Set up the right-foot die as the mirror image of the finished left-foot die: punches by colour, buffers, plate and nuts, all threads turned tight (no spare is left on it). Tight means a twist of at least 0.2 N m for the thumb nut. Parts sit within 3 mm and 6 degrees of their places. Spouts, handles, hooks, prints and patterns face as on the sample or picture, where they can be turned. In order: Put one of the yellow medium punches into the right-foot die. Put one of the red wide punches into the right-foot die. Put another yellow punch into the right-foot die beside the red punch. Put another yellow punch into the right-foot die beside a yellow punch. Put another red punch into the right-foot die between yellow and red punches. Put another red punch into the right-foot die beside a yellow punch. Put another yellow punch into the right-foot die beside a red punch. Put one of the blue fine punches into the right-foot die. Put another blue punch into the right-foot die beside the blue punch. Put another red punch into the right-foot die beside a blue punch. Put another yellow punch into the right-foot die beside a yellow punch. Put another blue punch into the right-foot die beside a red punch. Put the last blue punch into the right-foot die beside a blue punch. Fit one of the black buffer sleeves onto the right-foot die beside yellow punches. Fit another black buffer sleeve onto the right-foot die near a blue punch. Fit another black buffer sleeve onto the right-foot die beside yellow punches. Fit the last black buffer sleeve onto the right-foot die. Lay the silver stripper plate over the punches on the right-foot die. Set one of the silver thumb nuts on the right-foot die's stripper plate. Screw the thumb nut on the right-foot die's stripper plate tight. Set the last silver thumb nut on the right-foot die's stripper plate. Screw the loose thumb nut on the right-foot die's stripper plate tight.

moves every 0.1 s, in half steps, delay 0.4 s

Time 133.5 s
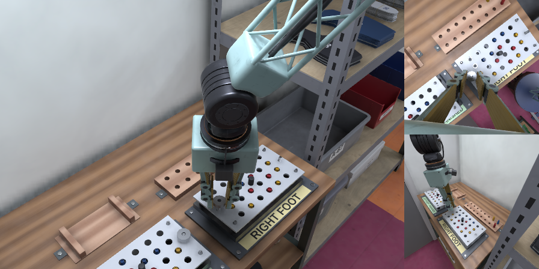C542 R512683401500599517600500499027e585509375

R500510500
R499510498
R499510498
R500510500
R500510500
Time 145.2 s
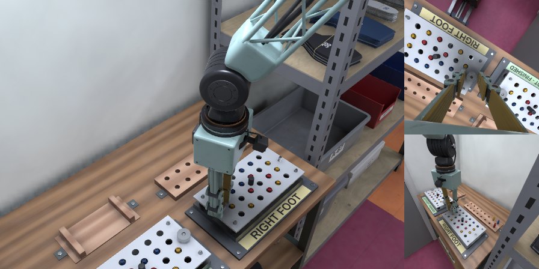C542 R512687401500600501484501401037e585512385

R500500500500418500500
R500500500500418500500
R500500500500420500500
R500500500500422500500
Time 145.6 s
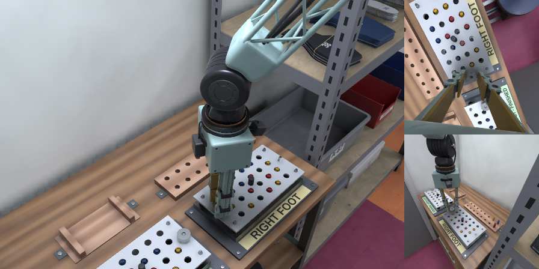C542 R512687401500600501537501407037e585511385

R500500500500420500500
R500500500500420500500
R500500500500420500500
R500500500500422500500
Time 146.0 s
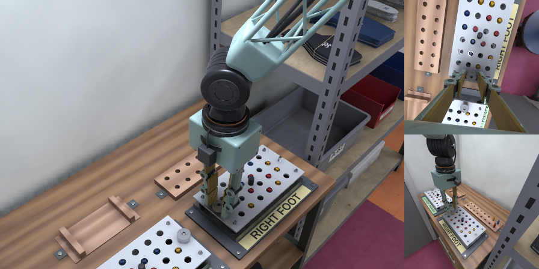C542 R512687401500600500584500445037e585511385

R500500500500422500500
R500500500500422500500
R500500500500420500500
R500500500500418500500
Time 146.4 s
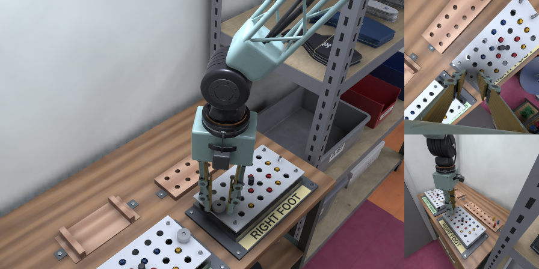C542 R512687401500600500600500502037e585511385

R500500500500424500500
R500500500500452500500
hold
hold
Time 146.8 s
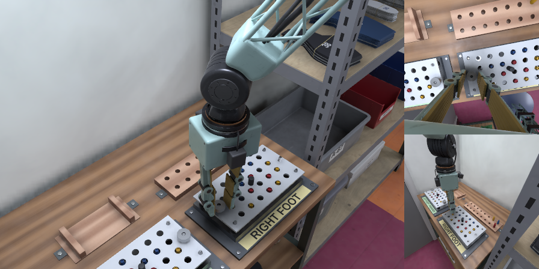C542 R512687401500600500582500558037e585512385

hold
R500500500500500500488
hold
hold
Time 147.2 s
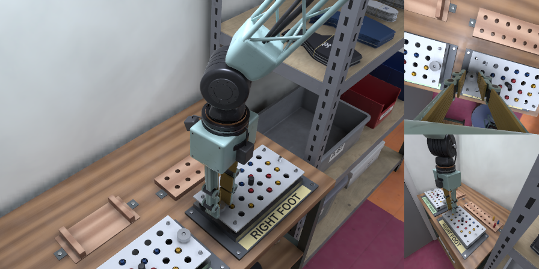C542 R512687401500600500561500579037e585512385

hold
R500500500500500500493
hold
R500500500500508500500
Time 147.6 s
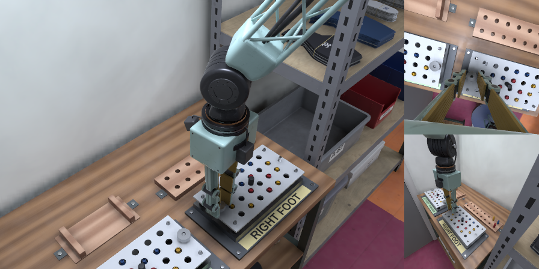C542 R512687401500600500562500579028e585512385

R500500500500524500500
R500500500500544500500
R500500500500566500500
R500500500500578500500
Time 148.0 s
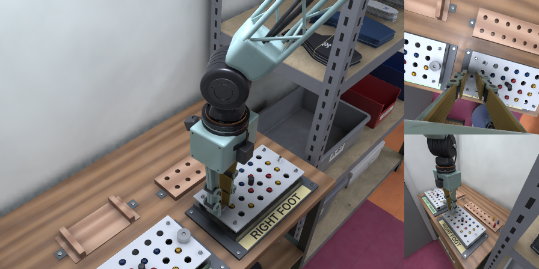C542 R512687401500600500562500578027e585512385

R500500500500580500500
R500500500500580500500
R500500500500580500500
R500500500500578500500
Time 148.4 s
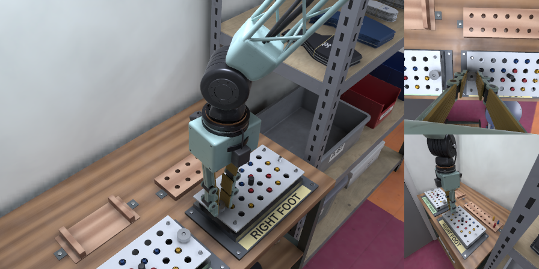C542 R512687401500600500587500549027e585511385

R500500500500578500500
R501500502500580500500
R501500502500580500500
R501500502500578500500
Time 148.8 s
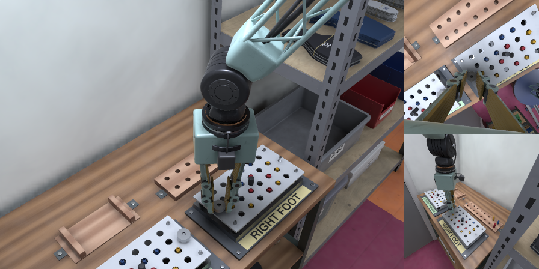C542 R512687401500600500600500492027e585511385

R501500502500580500500
R503500500500580500500
R503500500500580500500
R503500500500582500500
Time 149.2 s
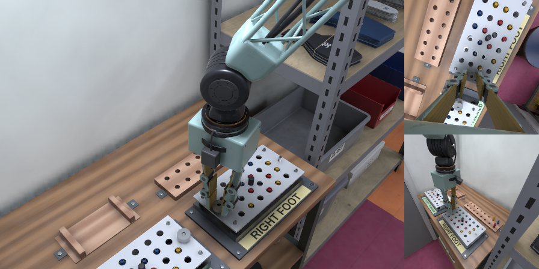C542 R512688401500600500578500437027e585512385

R503500500500584500500
R503500500500584500500
R503500500500582500500
R502500499500582500500
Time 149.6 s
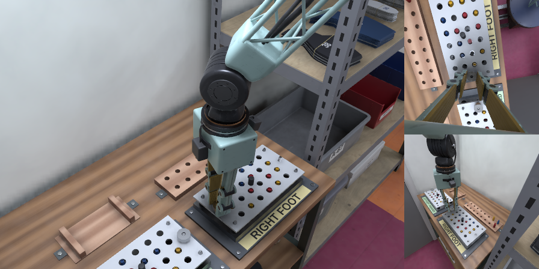C542 R511688401500600500528500404027e585512385

R502500499500582500500
R502500499500582500500
R502500499500582500500
R502498499500584500500
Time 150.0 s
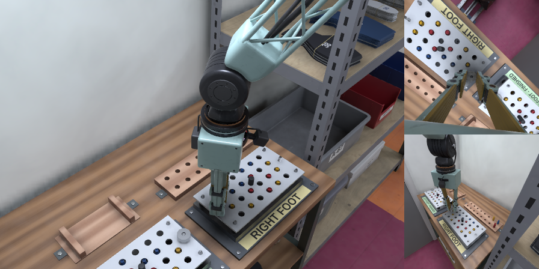C542 R511688401500600500460500408027e585512385

R502498499500584500500
R502498499500582500500
R502498499499582498500
R502498499499582498500
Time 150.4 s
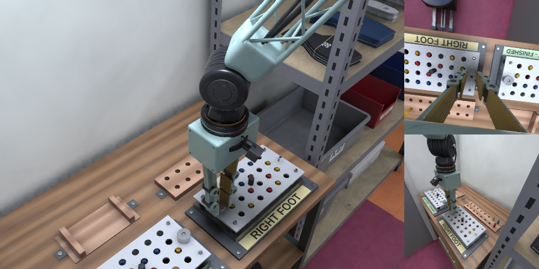C542 R512688401500600500418500442027e585512385

R500498497500582500500
R500498497500582500500
R500498497500582500500
R500498497500584500500
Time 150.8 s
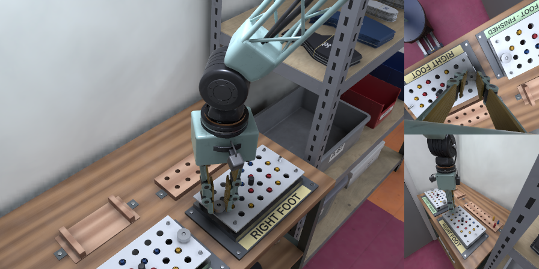C542 R512688402500600500400500509027e585512385

R500498497500582500500
R500498497498582501500
R499498498498582501500
R499498498500582500500
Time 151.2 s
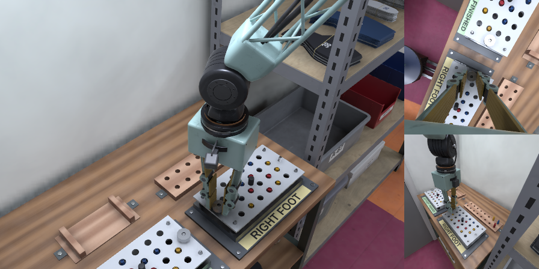C542 R512688401500600500419500559027e585512385

R499498498500562500500
R499498498498528501500
R499498498498506501500
hold
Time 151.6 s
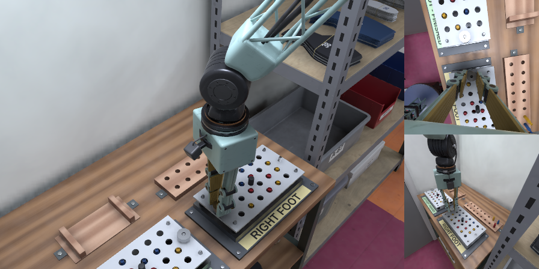C542 R512688401500600500475500597027e585512385

R500500500500500500500
hold
hold
hold
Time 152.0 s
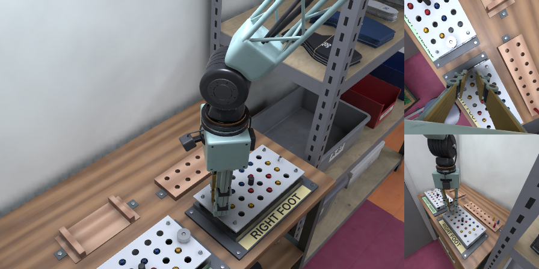C542 R512688401500600500488500599027e585512385

hold
R500500500500500500510
R500500500500500500509
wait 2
R500500500500492500500
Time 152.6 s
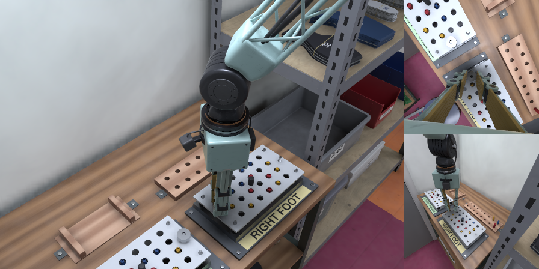C542 R512688401500600500488500599027e585512385

R500500500500478500500
R499500498500458500500
R499500498500436500500
R500500500500422500500
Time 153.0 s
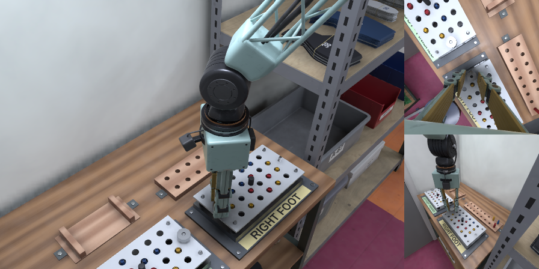C542 R512688401500600500486500599037e585512385

R500500500500418500500
R500500500500418500500
R500500500500418500500
R500500500500418500500
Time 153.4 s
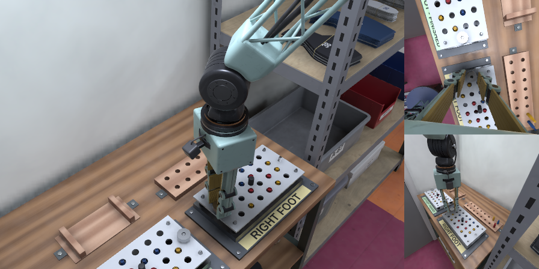C542 R512688401500600500446500584037e585512385

R500500500500418500500
R500500500499416498500
R500500500500416500500
R500500500500418500500
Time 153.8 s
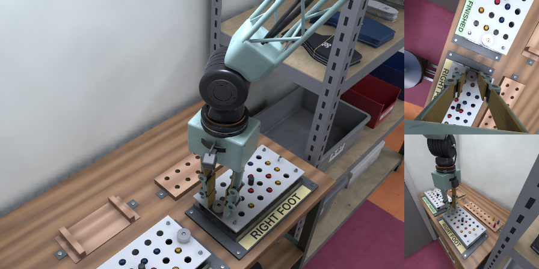C542 R512688401500600500405500530037e585512385

R502500499500418500500
R500500500500418500500
R500500500500418500500
R500500500500418500500
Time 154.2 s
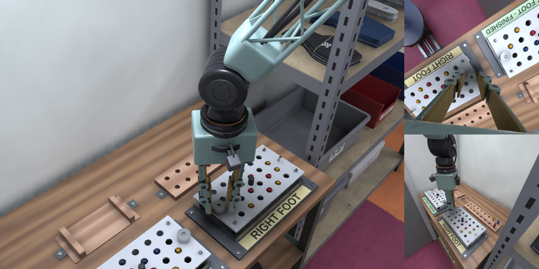C542 R512688401500600500403500476037e585512385

R500500500500416500500
R500500500500416500500
R500500500500418500500
R500500500500418500500
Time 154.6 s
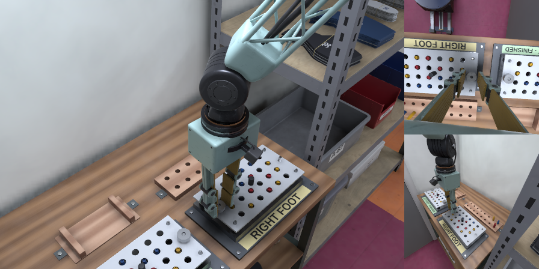C542 R512688401500600500435500424037e585512385

R500500500500418500500
R500500500500418500500
R500500500500418500500
R500500500500418500500
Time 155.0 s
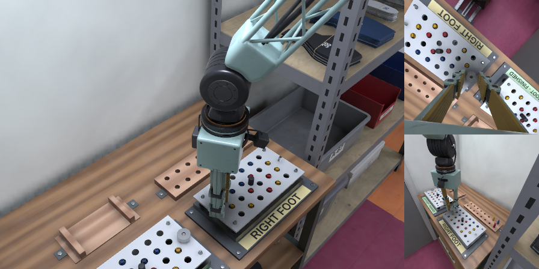C542 R512688401500600500500500400037e585512385

R500500500500418500500
R500500500500418500500
R500500500500420500500
R500500500501422502500
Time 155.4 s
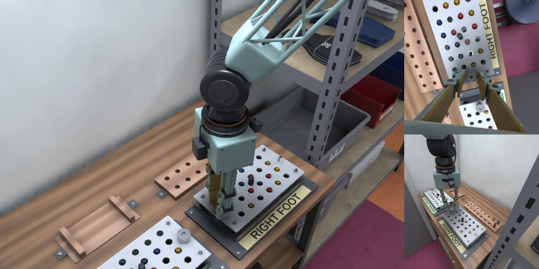C542 R512688401500600500551500414037e585512385

R500500500501422502500
R500500500500420500500
R500500500500420500500
R500500500500422500500
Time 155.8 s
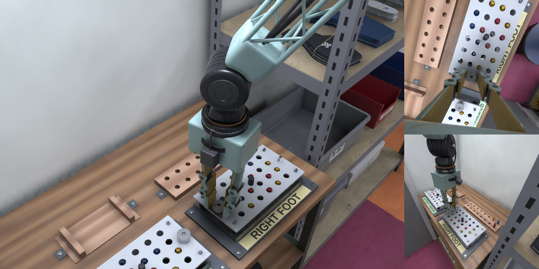C542 R512688401499600500591501458037e585512385

R500500500500422500500
R498500501500420500500
R500500500500420500500
R500500500500418500500
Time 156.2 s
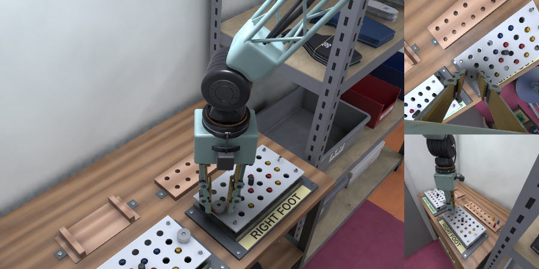C542 R512688401499600500597501524037e585511385

R500500500500436500500
R501500502500470500500
R501500502
R500500500500500500500
